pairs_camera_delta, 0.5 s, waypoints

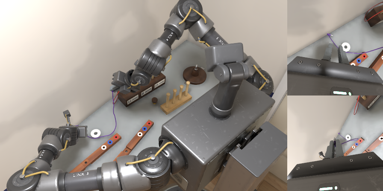R -127 -29 1231, -61 26 75, 79 33 52, 7. L -305 158 1342, -3 0 100, 100 -3 3, 20. Base. Camera 1246, 1 -64 -77

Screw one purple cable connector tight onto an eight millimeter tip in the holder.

R: position x=+68 y=-72 z=-72 rotation rx=-21.6 ry=+2.9 rz=+23.2 grip=-7 | L: position x=+0 y=-1 z=+0 | base forward=+0 left=+0 turn_left=+0.0
